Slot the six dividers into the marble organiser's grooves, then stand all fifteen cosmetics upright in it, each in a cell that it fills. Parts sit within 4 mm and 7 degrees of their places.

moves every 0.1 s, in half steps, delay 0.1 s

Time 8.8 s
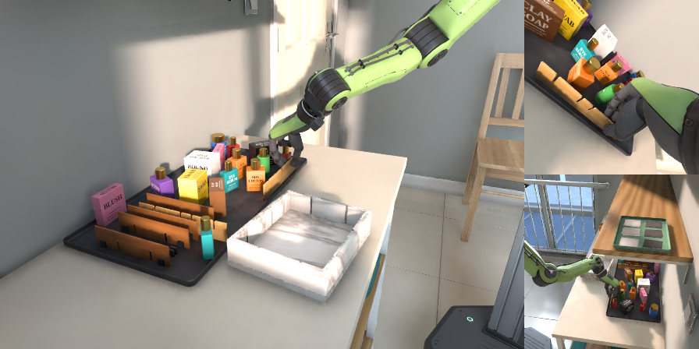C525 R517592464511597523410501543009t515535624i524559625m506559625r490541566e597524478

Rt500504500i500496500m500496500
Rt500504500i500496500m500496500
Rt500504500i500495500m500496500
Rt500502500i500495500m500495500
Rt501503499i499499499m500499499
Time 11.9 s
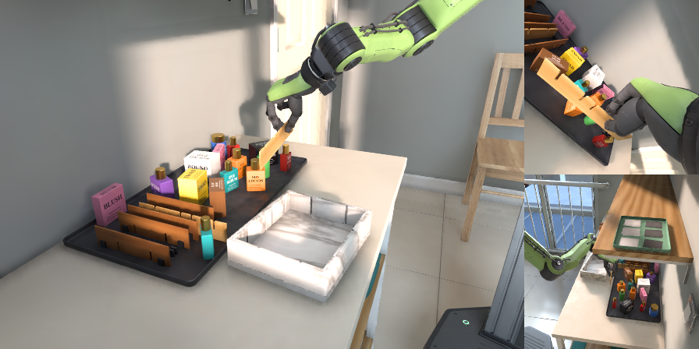C525 R512565441502594534406491532000t515540624i523554625m506554625r490542556e583518469

B518501573
B519501576
B519501577
B518501575
B517501570
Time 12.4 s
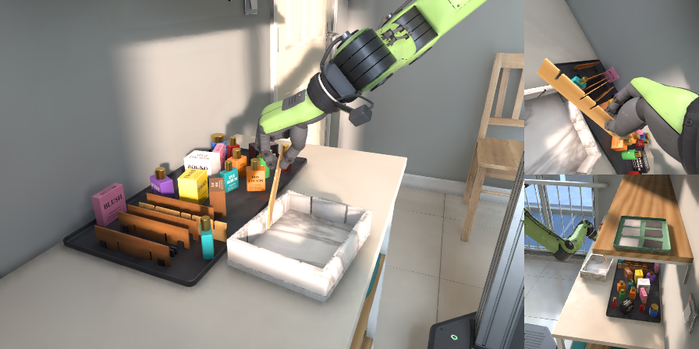C525 R509564387493594534401491505000t515540624i523554625m506554625r490542556e570518433

B515501562
B513501551
R501500502 B510501539
B507500525
R500500504 B503500511
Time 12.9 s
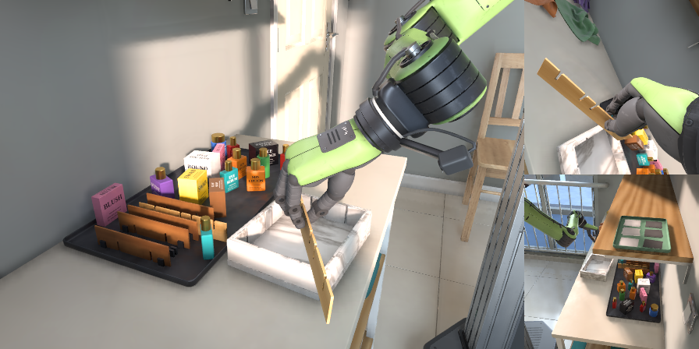C525 R516564349487594532401491486000t515540624i523554625m506554625r490542556e567518408

hold
hold
Rt500509497i499495498r500501499
hold
hold
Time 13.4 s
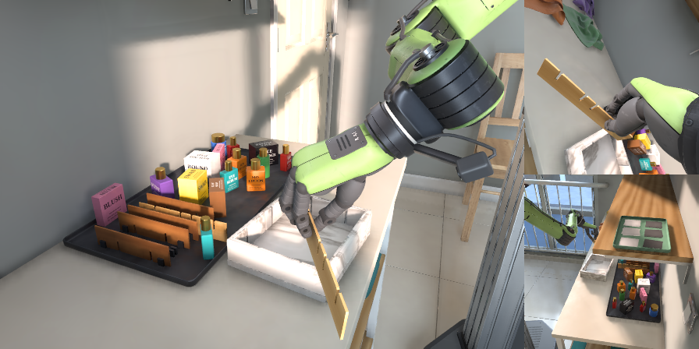C525 R517564348486594532402490485000t515540624i523554625m506554625r490543556e567517408

R494510501499490503500
R486520502498478505500
R482528504496468506500
R482530504496462506500
R484528503496460506500
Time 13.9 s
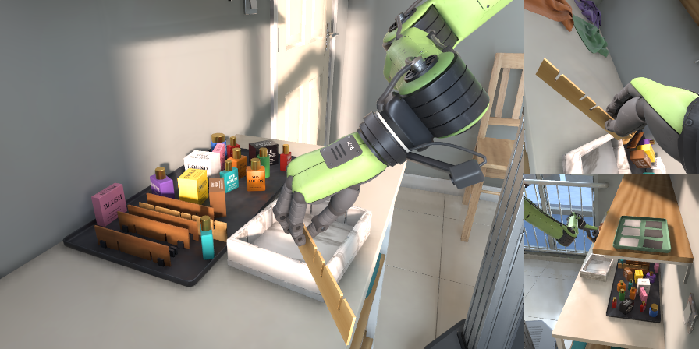C525 R513569348478594527406487469000t514540624i523554625m506554625r490543555e566515415

R486526504496460506500
R489522505498462505500
R492520506498462505500
R492516506497460503500
R492512508499460503500
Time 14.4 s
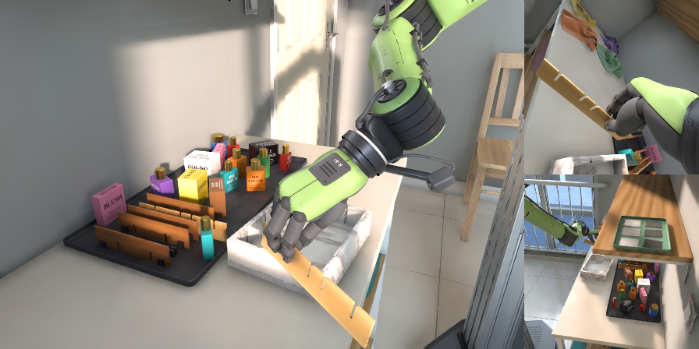C525 R510575348466593515423482438000t514540624i523554625m506554625r490543555e563508425

R495508509499460503500
R497506508501460502500
R499502507501460502500
R501500506500460500500
R503498507502462499500
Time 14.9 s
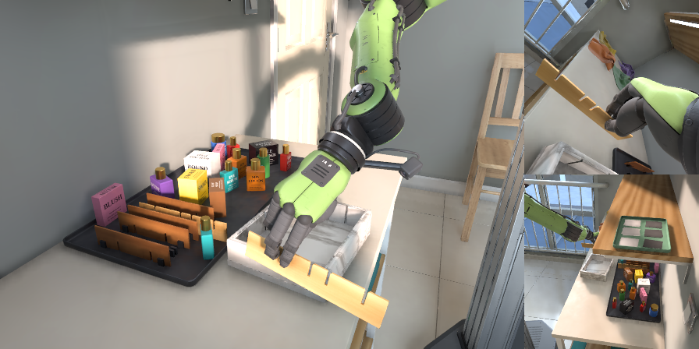C525 R508576350461592502451481415000t514540624i523554625m506554625r490543555e558498431

R503496507502462499500
R505492507501460497500
R506492508503460497500
R509490509503460497500
R511490510503460497500
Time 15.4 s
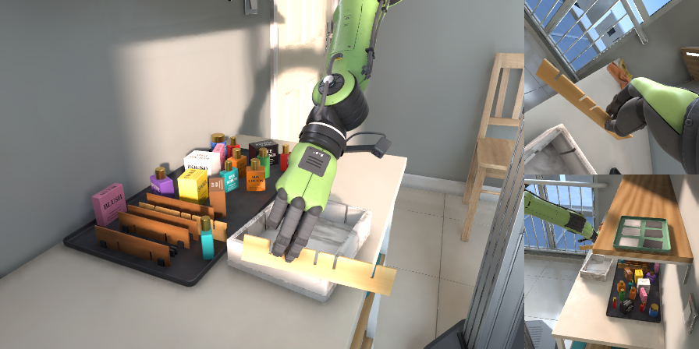C525 R509575351464593490484483403000t514540624i523554625m506554625r490543555e554487431

R512490512505462496500
R514488516505462496500
R514486518505462496500
R515486520503460497500
R516486521504460498500
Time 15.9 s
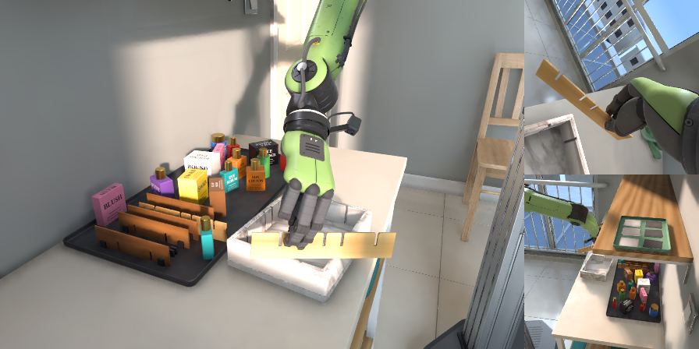C525 R513572355472594482518486403000t514540624i523554625m506554625r490543555e550478428

R515484524505462498500
R514482527505462498500
R515482528505460498500
R516480530505460498500
R514480531505462496500
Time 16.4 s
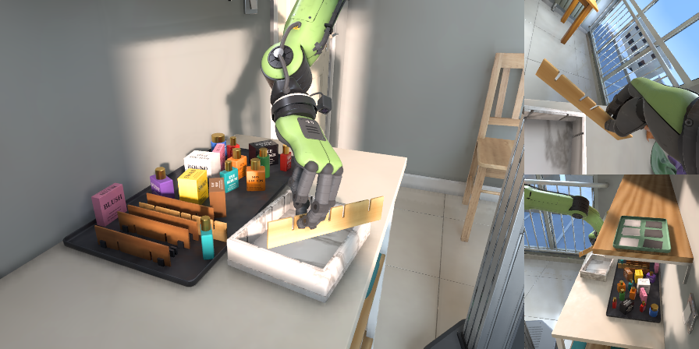C525 R517568362481595477551489415000t514540624i523554625m506554625r490543555e547471424

R512478532505462496500
R512476532505460496500
R512476532505460496500
R512476532505462496500
R510478526505468496500
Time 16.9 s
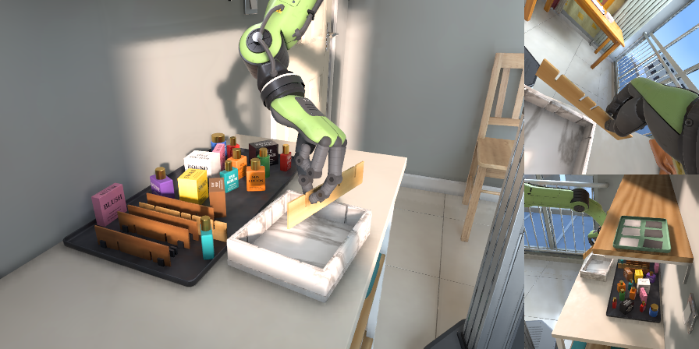C525 R521563370493597476577490438000t514540624i523554625m506554625r490543555e545466418

R509480520502476495500
R505488511501486497500
hold
hold
hold
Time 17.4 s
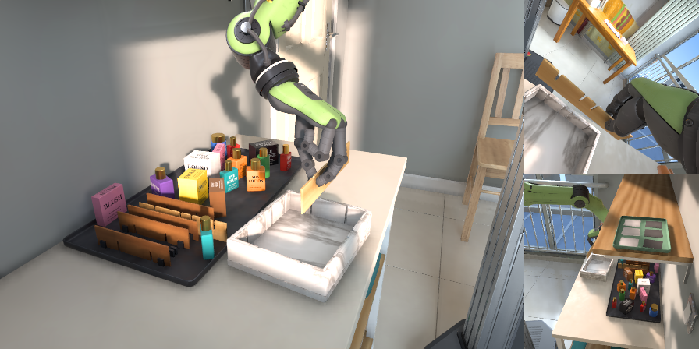C525 R522559373499597476586489450000t514540624i523554625m506554625r490543555e545464415

R501504502
R501516502e500516500
R500534500e500532500
R499550498e500546500
R499556498e500548500
R499554498e500546500
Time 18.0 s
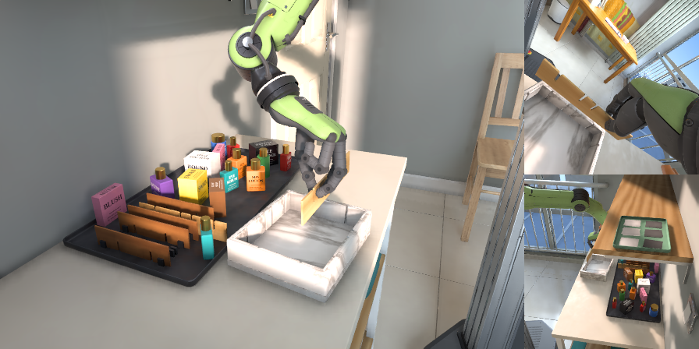C525 R522567374498597477586489450000t514540624i523554625m506554625r490543555e545473415

R500550500e500546500
R500542500e499544498
R497526499e498536496
hold
hold
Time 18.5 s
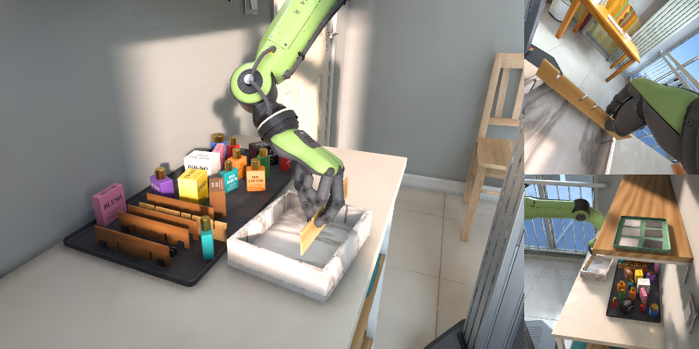C525 R522578373499597476586489450000t514540624i523554625m506554625r490543555e545482415

hold
hold
hold
hold
R503492501e500492500
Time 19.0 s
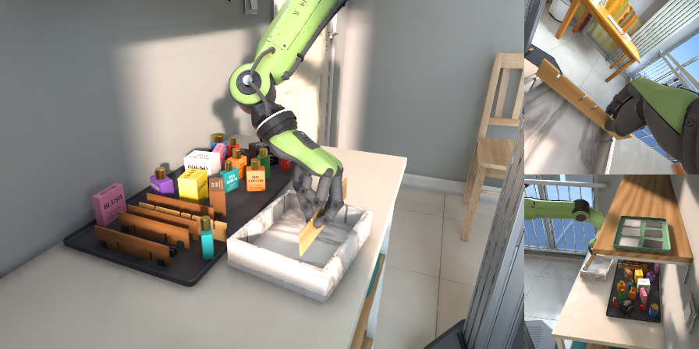C525 R522577373499597476586489450000t514540624i523554625m506554625r490543555e545482415

R503484501e500484500
R503486501
hold
hold
hold
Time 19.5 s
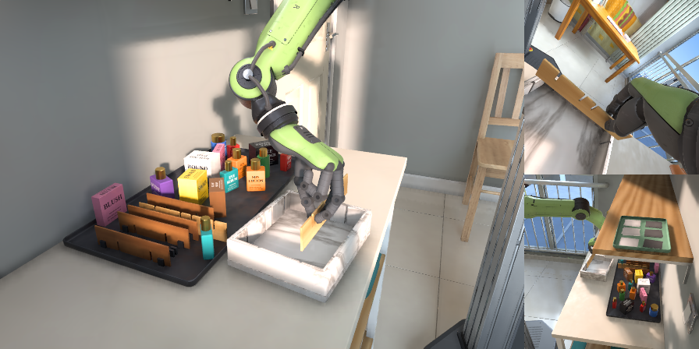C525 R522575374499597476586489450000t514540624i523554625m506554625r490543555e545480415

hold
R502500499
R504514500498502505500i499496499m500494497
R506528504493506510500
R504522505
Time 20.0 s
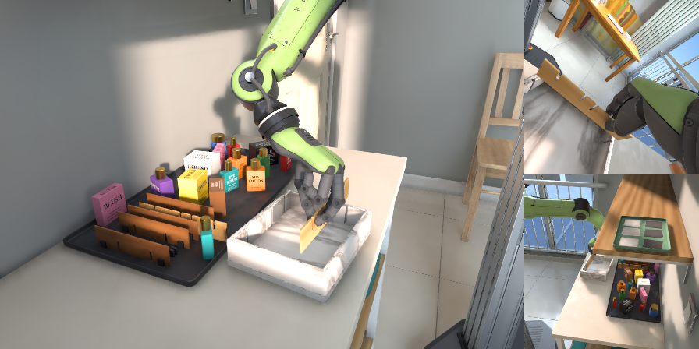C525 R523578374496597475585490448000t514540624i523554625m506554625r490543555e545481417

hold
hold
hold
R502500499
hold
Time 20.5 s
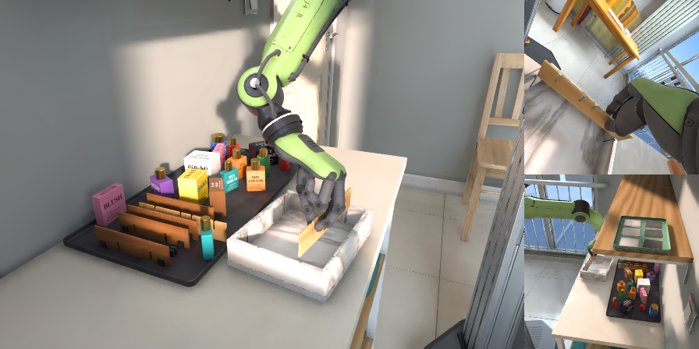C525 R523579374494596474585491448000t514540624i523554626m506554625r490543555e545482418

R500496500
R500490500e500490500
R502490499e501488502
R503494501
hold
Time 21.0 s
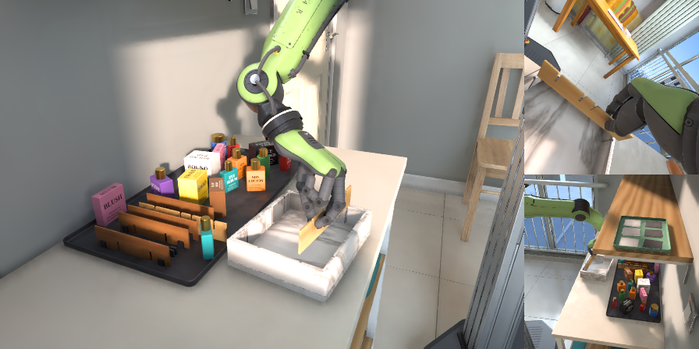C525 R523578374494596474585491448000t514540624i523554626m506554625r490543555e545480418

hold
hold
R499492498504498498500
R498486496505494498500
hold
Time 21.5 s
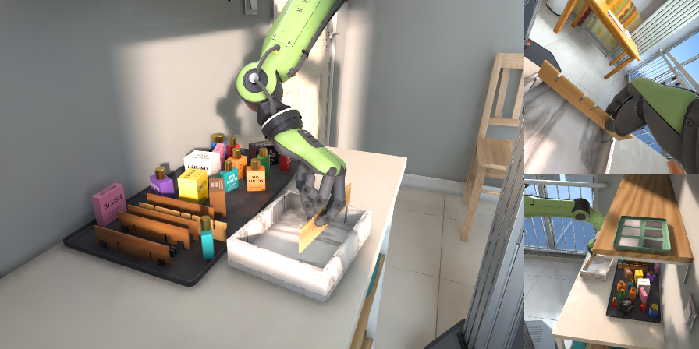C525 R522576374496597475586491449000t514540624i523554626m506554625r490543555e545479416

R500496500502498499500
hold
hold
hold
R502506499e500506500
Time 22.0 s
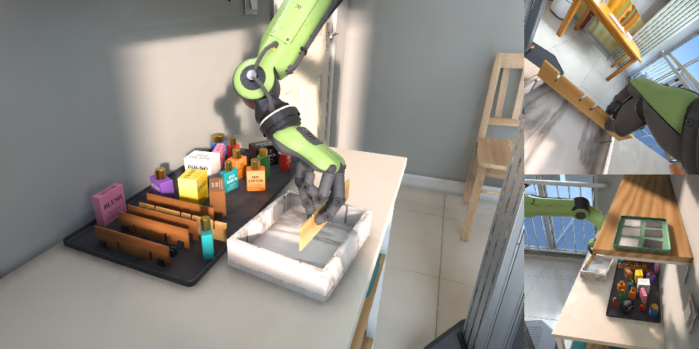C525 R522576374496597476586491450000t514540624i523554626m506554625r490543555e545479415

R502516499e500516500
R500520500e500520500
hold
hold
hold
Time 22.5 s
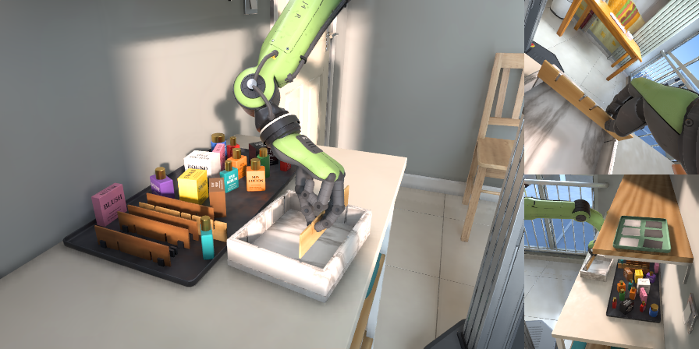C525 R522579374496597476586491450000t514540624i523554626m506554625r490543555e545482415

hold
hold
R500502500
R502504499503500501500
R504506498
R504506498501500502500
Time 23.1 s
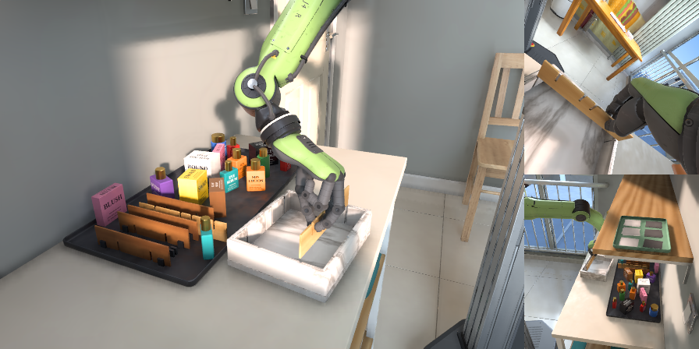C525 R523580374496597477586492450000t514540624i523554626m506554625r490543555e545481415

R500504500
R498504501501500502500t501508497i499495498m499495498
hold
R502502499
R503502501
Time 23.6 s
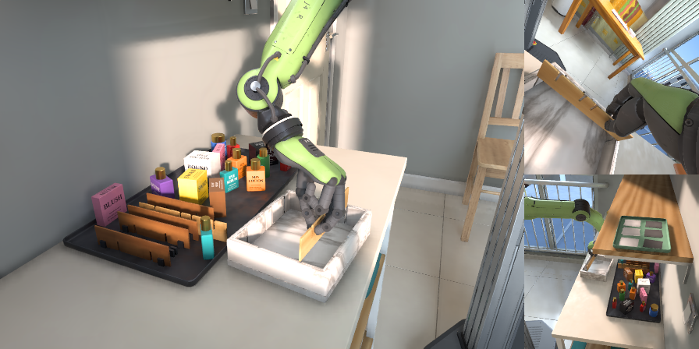C525 R523581374494597478586494450000t514539624i523553625m506553625r490543555e545481415

hold
R503502501500500500500
R502504499
R502504499501500502500
R500504500503500503500
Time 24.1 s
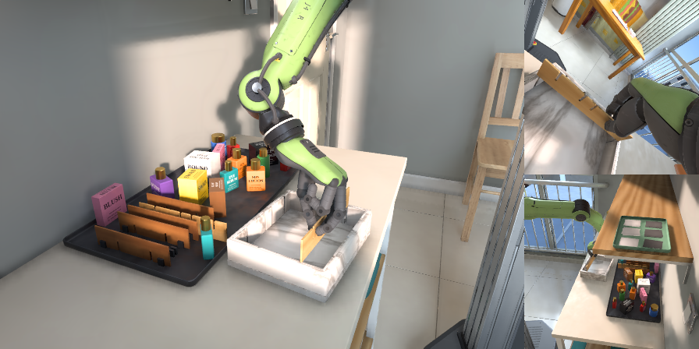C525 R523581374494597478586494450000t514539624i523553625m506553625r490543555e545482415

R500504500503500503500
R501504497503500503500
R501504497503500503500
R501504497
R501502497503500501500
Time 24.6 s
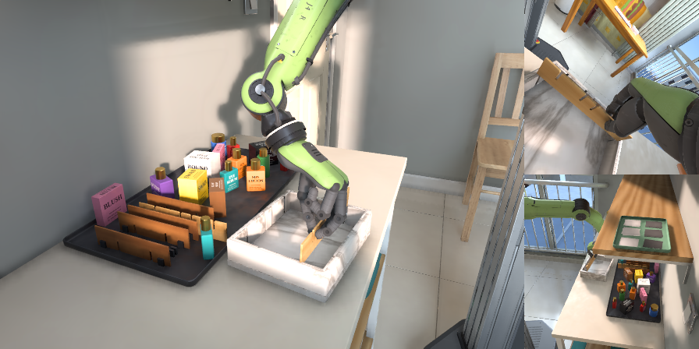C525 R523583374491598481586498450000t514539624i523553625m506553625r490543555e545481414

hold
hold
hold
R498494501495502498500
R498490501492502497500
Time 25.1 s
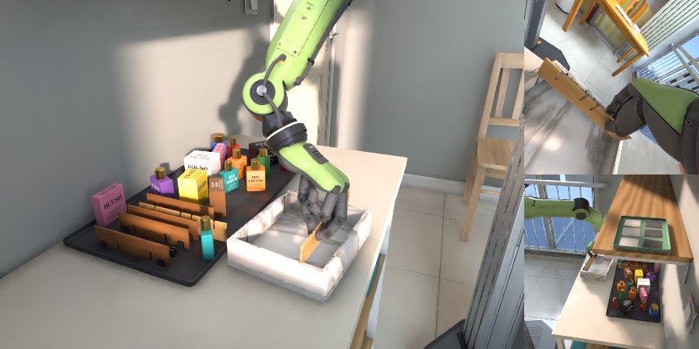C525 R523583374491598481586498449000t514539624i523553625m506553625r490543555e545481414

hold
hold
R501500497
hold
R500502500
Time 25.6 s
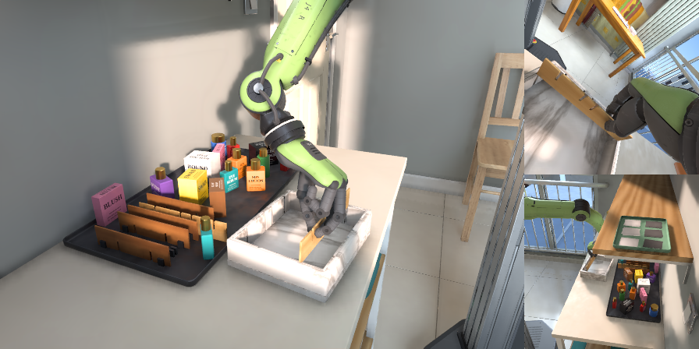C525 R523582373492597478586495449000t515539624i523553625m506553625r490543555e545481415

R501504502498500501500
R501504502
R500504500498500501500
R502504499498500501500
R503502501498500501500
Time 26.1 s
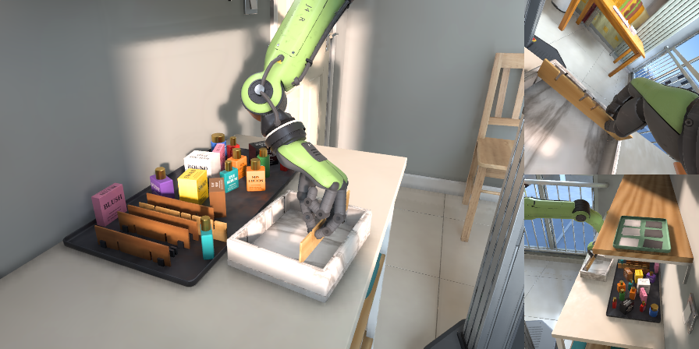C525 R523583374492597477586495449000t515539624i523553625m506553625r490543555e545482416

R501500502498500501500
hold
hold
hold
R502500499503500501500
R502502499505500502500
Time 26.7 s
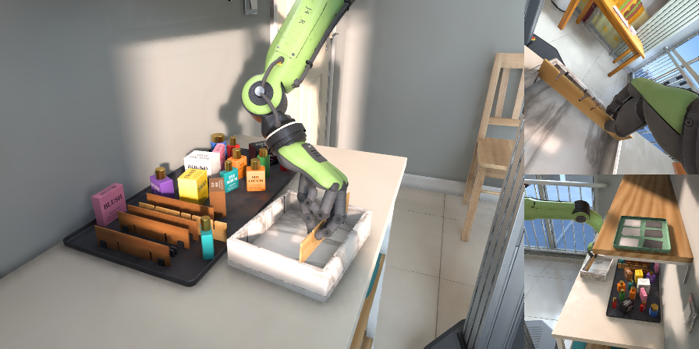C525 R523583374491597476586495449000t515539624i523553625m506553625r490543555e545482416

R502500499505500502500
hold
hold
hold
hold
